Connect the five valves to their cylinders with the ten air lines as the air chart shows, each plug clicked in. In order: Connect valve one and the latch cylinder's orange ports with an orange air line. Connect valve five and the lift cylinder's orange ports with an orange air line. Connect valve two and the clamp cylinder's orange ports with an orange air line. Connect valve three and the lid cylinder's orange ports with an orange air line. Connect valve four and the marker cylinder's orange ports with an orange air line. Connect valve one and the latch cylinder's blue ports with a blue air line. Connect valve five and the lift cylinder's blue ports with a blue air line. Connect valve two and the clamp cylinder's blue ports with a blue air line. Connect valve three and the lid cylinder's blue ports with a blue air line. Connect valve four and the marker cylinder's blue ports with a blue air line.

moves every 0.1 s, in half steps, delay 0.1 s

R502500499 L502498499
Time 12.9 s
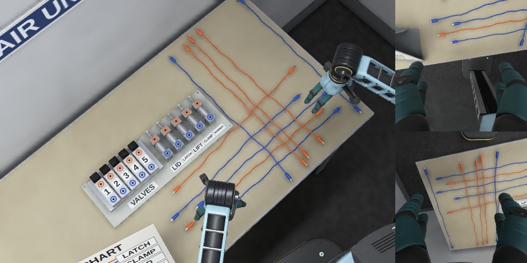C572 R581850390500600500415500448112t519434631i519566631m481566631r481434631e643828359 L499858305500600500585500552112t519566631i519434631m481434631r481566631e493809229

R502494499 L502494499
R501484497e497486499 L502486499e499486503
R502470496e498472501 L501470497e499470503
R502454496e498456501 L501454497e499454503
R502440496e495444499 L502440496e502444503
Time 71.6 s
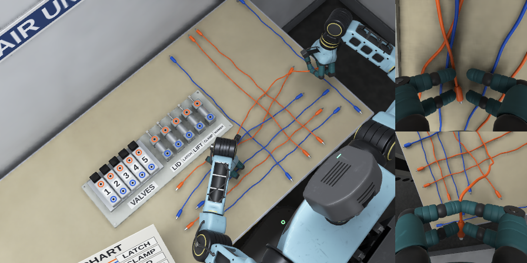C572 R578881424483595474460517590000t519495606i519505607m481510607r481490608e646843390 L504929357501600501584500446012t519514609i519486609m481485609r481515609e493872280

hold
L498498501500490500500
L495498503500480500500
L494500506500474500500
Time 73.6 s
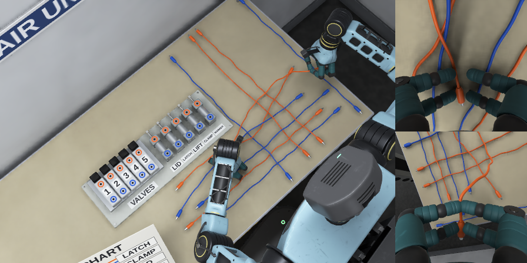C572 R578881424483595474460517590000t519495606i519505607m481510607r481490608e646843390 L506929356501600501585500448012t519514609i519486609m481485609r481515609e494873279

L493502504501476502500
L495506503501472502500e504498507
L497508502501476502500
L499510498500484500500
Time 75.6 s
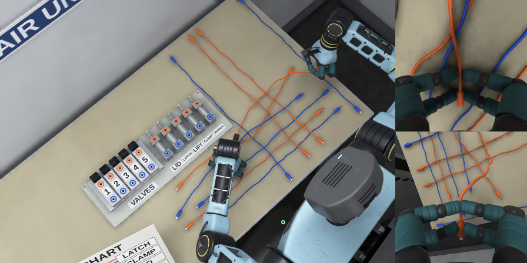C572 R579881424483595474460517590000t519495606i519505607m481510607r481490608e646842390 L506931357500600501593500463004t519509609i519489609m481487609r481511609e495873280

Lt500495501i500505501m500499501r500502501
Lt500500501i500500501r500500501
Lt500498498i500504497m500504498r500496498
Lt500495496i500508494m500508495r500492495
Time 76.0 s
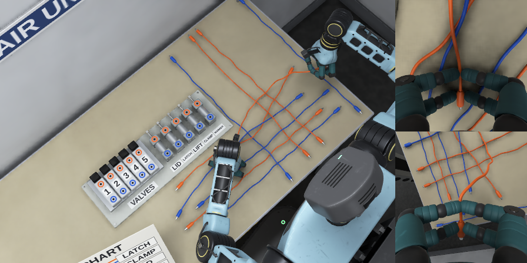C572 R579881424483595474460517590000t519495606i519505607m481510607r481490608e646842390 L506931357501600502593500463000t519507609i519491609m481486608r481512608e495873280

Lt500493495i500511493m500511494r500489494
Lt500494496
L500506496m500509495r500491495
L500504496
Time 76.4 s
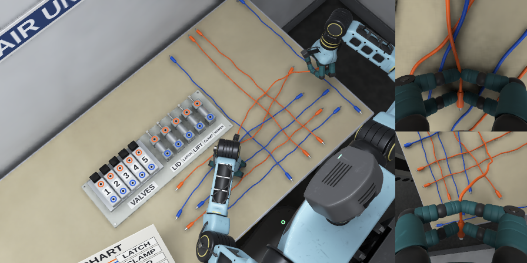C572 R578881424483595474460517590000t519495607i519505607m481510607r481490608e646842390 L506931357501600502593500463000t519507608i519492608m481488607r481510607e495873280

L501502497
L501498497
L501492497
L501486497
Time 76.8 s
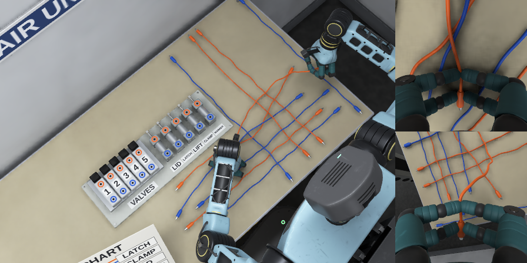C572 R578881424483595474460517590000t519495607i519505607m481510607r481490608e646842390 L506931357501600501593500463000t519507608i519492608m481488607r481510608e495873280

L501478497
L500474496
L500480496
hold
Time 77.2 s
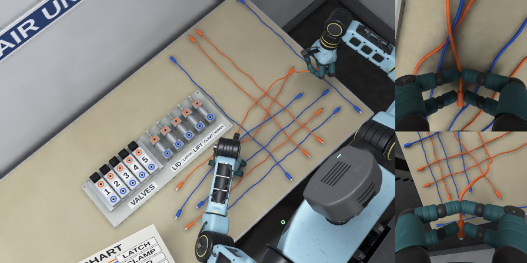C572 R578881424483595474460517590000t519495607i519505607m481510607r481490608e646842390 L506928356501600502593500463000t519507608i519492608m481488608r481510608e495873280

hold
hold
hold
L501490497t500492494i500511491m500511492r500489492
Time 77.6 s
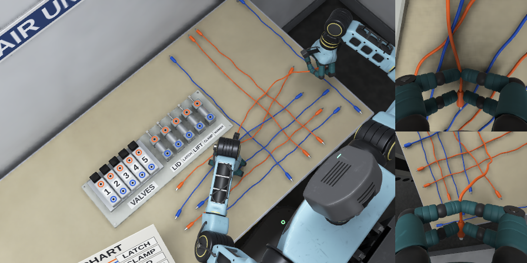C572 R578881424483595474460517590000t519495606i519505607m481510607r481490608e646842390 L506927356501600502593500463000t519507608i519492608m481488608r481510608e494873280

L501482497t500489490i500517485m500517486r500484486
Lt500488489i500518483m500518484r500482484
L501490497t500488489
Lt500489491i500516485m500512491r500488490
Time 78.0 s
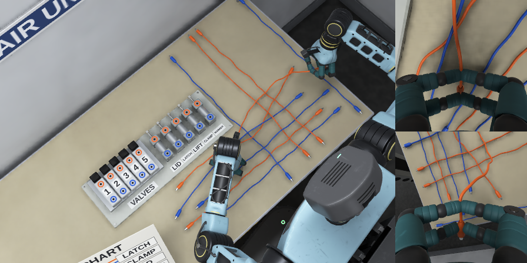C572 R578881424483595474460517590000t519495606i519505607m481510607r481490608e646842390 L506925356501600502593500463000t519505607i519495606m481495603r481504604e494873280

hold
hold
Lt500489491r500487489
hold
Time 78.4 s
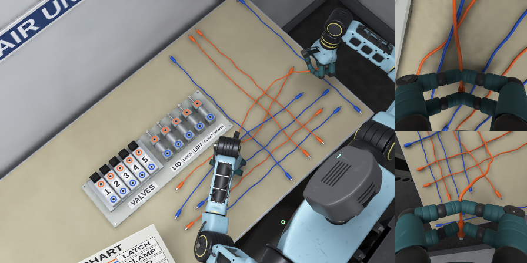C572 R578881424483595474460517590000t519495606i519505607m481510607r481490608e646842390 L506925356501600502593500463000t519505607i519495606m481495604r481505605e494873280

hold
hold
L495498496500512500500
Rt500512490 L493500495500526500500
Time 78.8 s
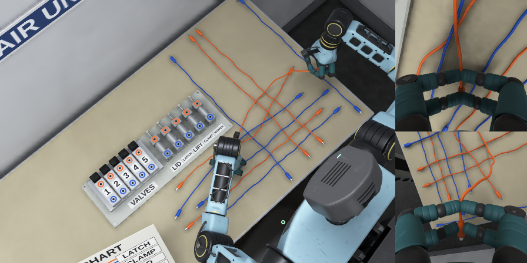C572 R578881424483595474460517590000t519494608i519506608m481510607r481490608e646842390 L506925356501600501593500462000t519505607i519495606m481495604r481504605e494873280

L493504495500538500500
L494512494500544500500
L497518495500540500500
L497522495500532500500
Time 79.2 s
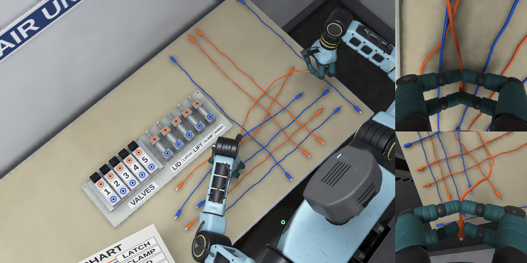C572 R578881424483595474460517590000t519494608i519506608m481510607r481490608e646842390 L505926356501600501583500444000t519505607i519495606m481495604r481504605e492872279

L498520497502520499500
L500520496
Li500517485
hold
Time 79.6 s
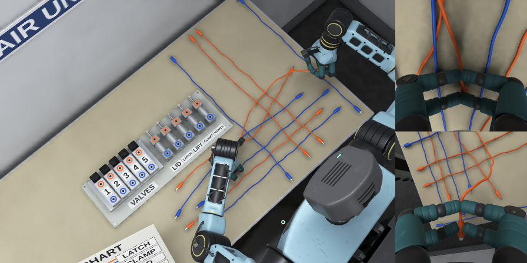C572 R578881424483595474460517590000t519494608i519506608m481510607r481490608e646842390 L505929356501600501576500435000t519505607i519495607m481495604r481504604e492871279

Lt500488491r500488490
hold
hold
L498506497
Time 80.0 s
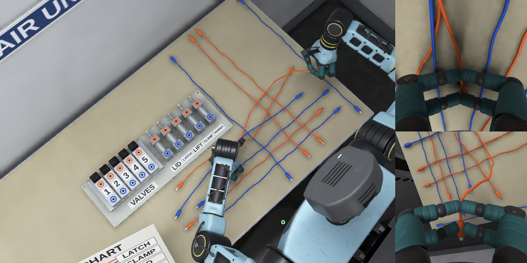C572 R578881424483595474460517590000t519494608i519506608m481510607r481490608e646842390 L505929356501600501576500435000t519505607i519495607m481494605r481504604e492871279

L498508497501498502500t500492493i500513488m500509493r500491494
Lt500500498i500503496m500501499r500500501
Lt500508501i500493501m500493504r500509505
L498502497t500510502i500491502m500492505r500511506
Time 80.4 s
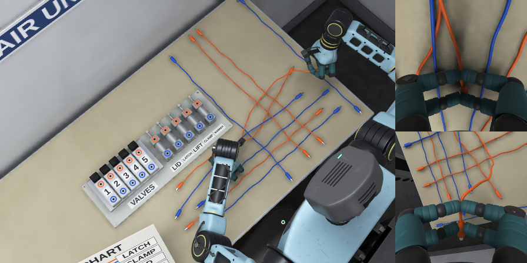C572 R579881424483595474460517590000t519494608i519506608m481510607r481490608e646842390 L505929356500600501576501435000t519506608i519494607m481493605r481504603e492871279

L498496497t500509502i500491502m500493503r500511507
L497488495502496499500t500505501r500512508
L500482496502492499500t500501500i500498500r500512508
L500480496502488499500r500511507
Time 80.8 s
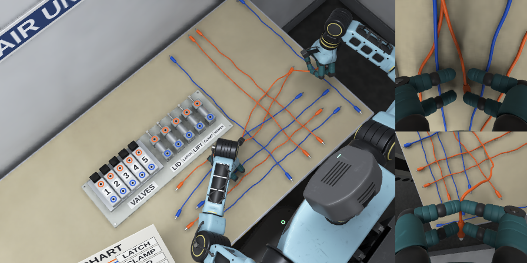C572 R578881424483595474460517590000t519494608i519506608m481510607r481490608e646842390 L504928356500600501577501436015t519516609i519485609m481486609r481512607e492871279

L499482498500488500500t500499500
L499486498r500501501
Lr500496498
Lr500495497
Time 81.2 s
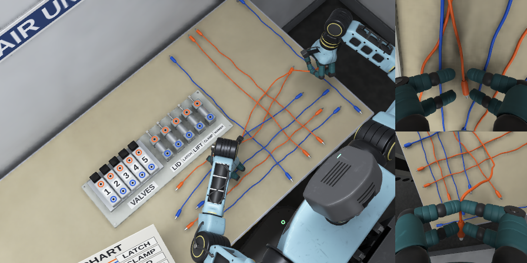C572 R578881424483595474460517590000t519494608i519506608m481510607r481490608e646842390 L504926356500600501580500440014t519515609i519485609m481485609r481520612e492871279

Lr500496498
hold
hold
L502502499502494499500
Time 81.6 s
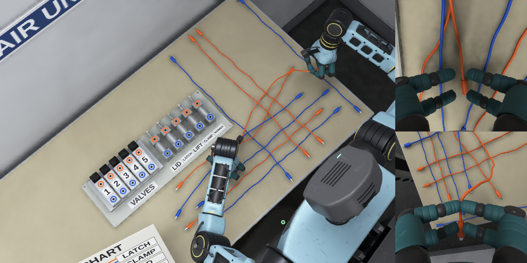C572 R578881424483595474460517590000t519494608i519506608m481510607r481490608e646842390 L504925356500600501581500441014t519515609i519485609m481485609r481515609e492871279

L503502498502488499500
L503504498500482500500r500499500
L503504498500480500500
L504504500500480500500
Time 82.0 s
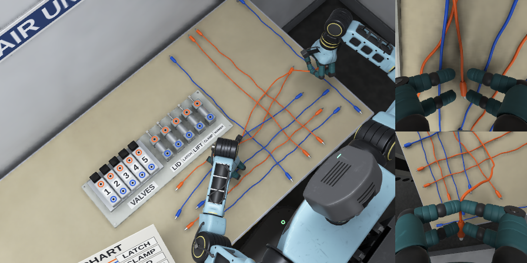C572 R578881424483595474460517590000t519494608i519506608m481510607r481490608e646842390 L505926356501600502584500446014t519515609i519485609m481485609r481515609e492872279

L504506500502482499500
L503512498
L502518496
L502520496500498500500
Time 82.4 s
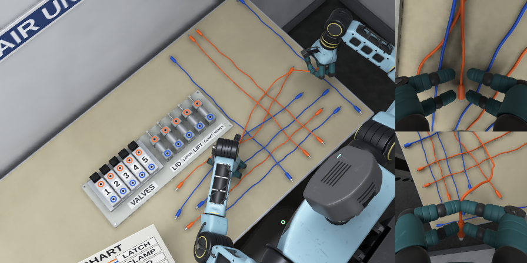C572 R578881424483595474460517590000t519494608i519506608m481510607r481490608e646842390 L505928356501600502589500454014t519515609i519485609m481485609r481514609e494873279

L501520497
L499518498
L497514499
L496510500
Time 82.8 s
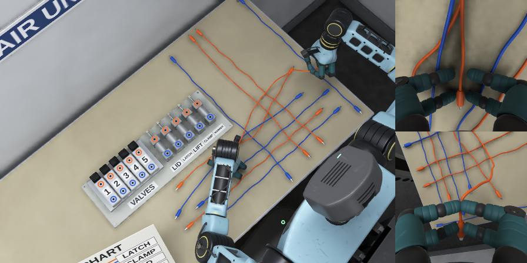C572 R578881424483595474460517590000t519494608i519506608m481510607r481490608e646842390 L505931356501600502589500455014t519515609i519485609m481485609r481514609e495873279

L494510501m500500501
Lr500501501
hold
Li500500501
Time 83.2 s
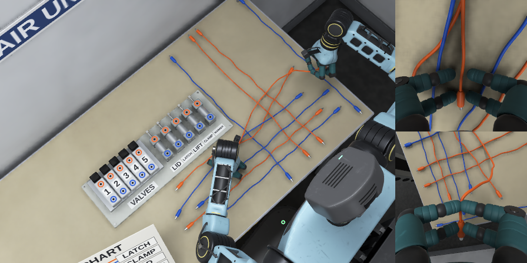C572 R579881424483595474460517590000t519494608i519506608m481510607r481490608e646842390 L505931356501600502589500455013t519515609i519485608m481486608r481514608e495873279

Lm500499502r500501502
Li500500501
Lm500498503
Lt500495501i500505501m500504502r500496502
Lm500504501r500496501
Lt500495500m500504501r500496501
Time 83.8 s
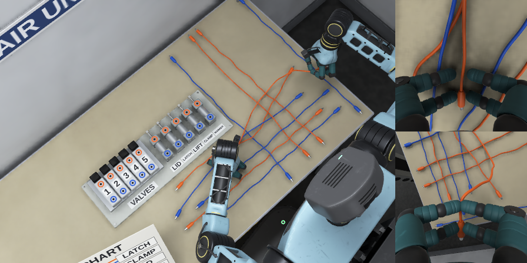C572 R579881424483595474460517590000t519494608i519506608m481510607r481490608e646842390 L505931356501600502589500455011t519514609i519487609m481487608r481514608e495873280

Lt500495500i500505500m500499501r500501501
L498510497t500495500i500505500
Lt500495500i500505500
Lt500499499i500502499m500502500r500498500
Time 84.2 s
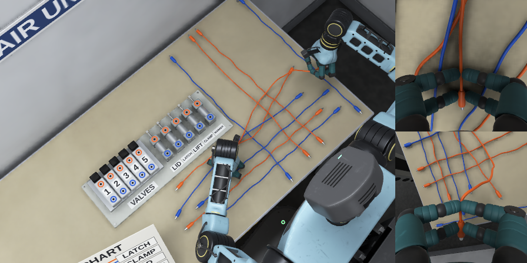C572 R579881424483595474460517590000t519494608i519506608m481510607r481490608e646842390 L505931357501600502589500455001t519508609i519491609m481489608r481513608e495873280

Lt500496497i500506496m500506497r500494497
Lt500494495i500510493m500510494r500490494
Lt500493495i500511493m500510494r500490494
L498508497i500510493
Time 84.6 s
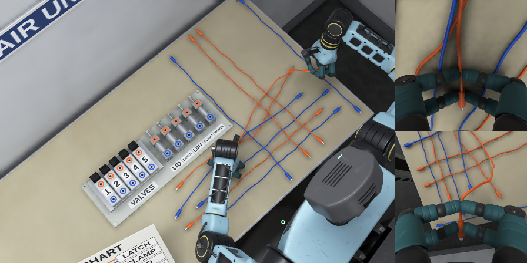C572 R579881424483595474460517590000t519494608i519506608m481510607r481490608e646842390 L505931357501600502589500455000t519508608i519492608m481490607r481512607e495873280

L498506497
L498504497
L498500497
L498494497
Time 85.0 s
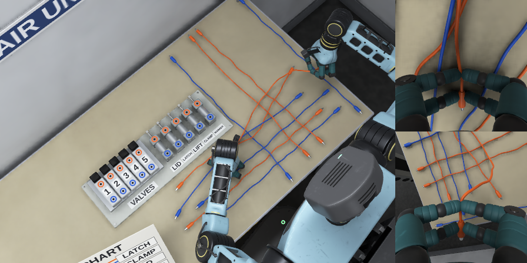C572 R578881424483595474460517590000t519494608i519506608m481510607r481490608e646842390 L505931357501600502589500455000t519508608i519492608m481491607r481512607e495873280

L498488497e491494501
L498480497
L501476497
L502478496
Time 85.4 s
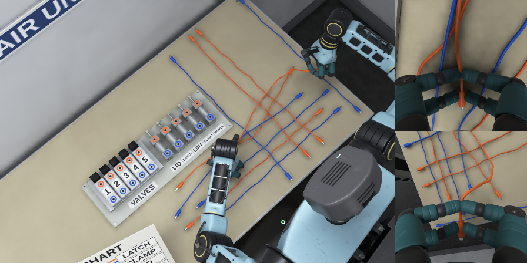C572 R578881424483595474460517590000t519494608i519506608m481510607r481490608e646842390 L504929357501600502589500455000t519508608i519492608m481491608r481512608e494873279

hold
L501492497
hold
hold
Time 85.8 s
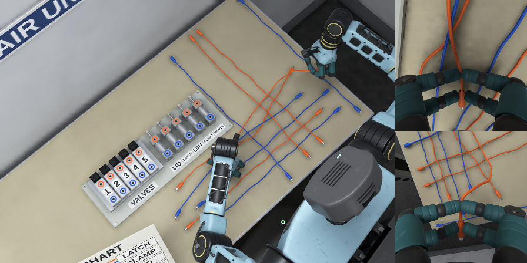C572 R578881424483595474460517590000t519494608i519506608m481510607r481490608e646842390 L505927356501600502589500455000t519508608i519492608m481490608r481512608e493872279

hold
L501490497t500490492i500514488m500513489r500486489
L501484497t500488489i500518483m500517484r500482484
L499484498t500488489m500518484r500482484
Li500518483
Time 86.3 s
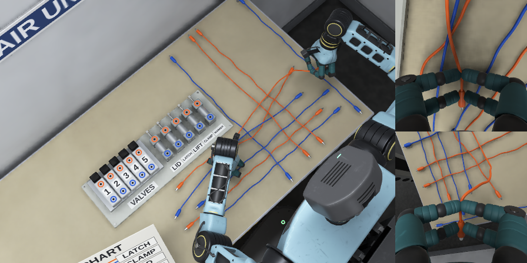C572 R578881424483595474460517590000t519494608i519506608m481510607r481490608e646842390 L505926356501600502589500455000t519507608i519493608m481491608r481511608e493872279

hold
Lr500482484
L501498497
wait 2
Le519510501
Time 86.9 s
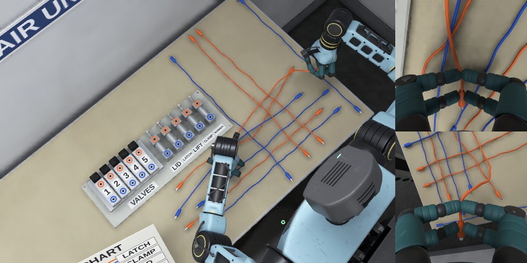C572 R578881424483595474460517590000t519494608i519506608m481510607r481490608e646842390 L504924357501600502589500455000t519507608i519493607m481491607r481511608e492872280

Le530518499
R498496497500502500500 L498490497500498500500
R496492498500504500500 L491476496500494500500
R487482501499508503500 L479448496506490499500
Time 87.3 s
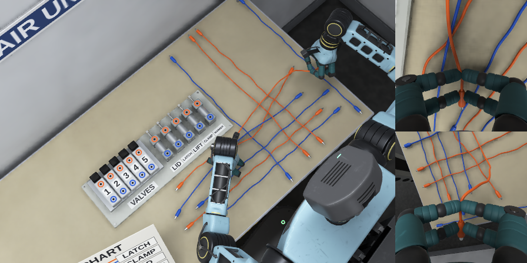C572 R578881424483595474460517590000t519494608i519506608m481510607r481490608e646842390 L504924357501600502589500455000t519507608i519493607m481491607r481511608e496874279

R479472503499512505500 L466420494511484498500
R468464505497514511500 L454396492519478494500
R461460504494514517500 L445384492526474490500
R455458505490514522500 L439382494533472486500
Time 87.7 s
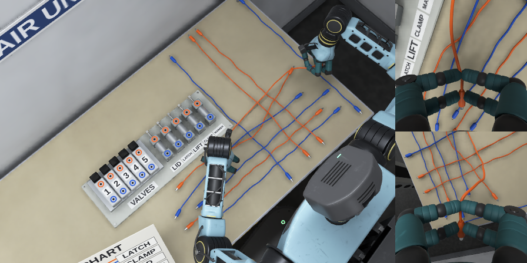C572 R575878425479594474464517592000t519494608i519506608m481510607r481490608e645841391 L500913356502600507592501462000t519507608i519493607m481491607r481511608e493873277

R450458506486512524500 L435386496536472482500
R448464507485512527500 L436398497537472484500
R449470508488514532500 L437410499539474484500
R448474509489518534500 L438420501540472486500
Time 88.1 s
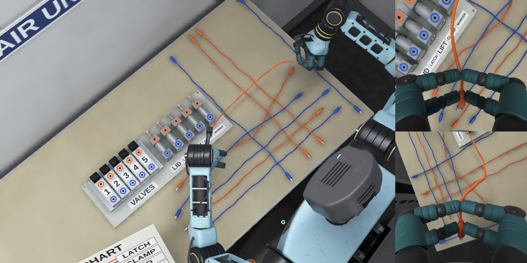C572 R566871426463588470469520593000t519494608i519506608m481510607r481490608e643839394 L489893357509595530598497479000t519507607i519493607m481491607r481511608e489873272

R446476510490522535500 L435424503540472486500
R441480511489526534500 L430424506538470485500
R437484515487532533500 L422424508533468486500t500490492i500516485
R433490520485538530500 L416426511528468484500
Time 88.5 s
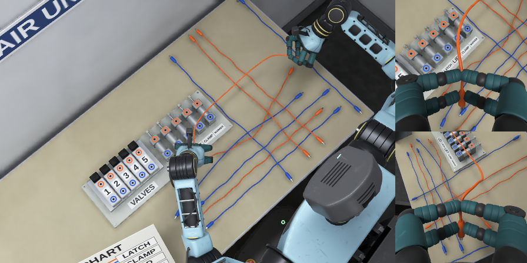C572 R556867429444577470477520595000t519494608i519506608m481510607r481490608e641843394 L478880358510585551599492493000t519506606i519495607m481491607r481511608e488874267

R430492526483542526500e484522500 L415430517522468483500
R423494535483542523500 L409438527518468483500
R415494544482542524500 L405446539513464483500
R399492553481540527500 L404460558514464485500
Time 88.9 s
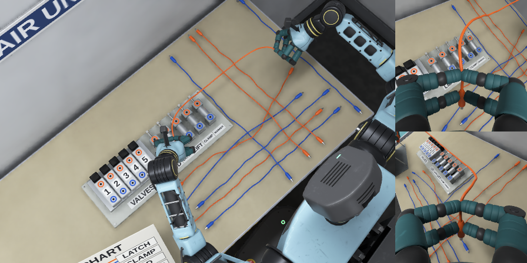C572 R544865434428566478495528596000t519494608i519506608m481510607r481490608e638846394 L463869362508578563598482510000t519506606i519495607m481491607r481511608e486871270

R386492559483536531500 L407476574521466488500
R377494550484528532500 L419490588530472496500
R374498538485522534500 L432500590539476503500
R383504521488516532500 L446508582544480509500
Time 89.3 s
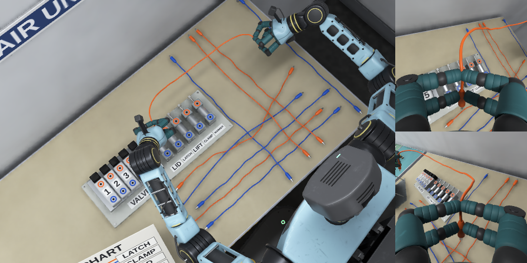C572 R525864444415551485507539592000t519494608i519505608m481510607r481490608e627851397 L448865375501569572593473524000t519506606i519495607m481491607r481511608e483865278

R392508509493512532500 L455512570546482515500
R404512498498508529500 L462516554547484521500
R412516488504506528500 L463520540545484527500
R422520480509506527500 L464522525545484530500
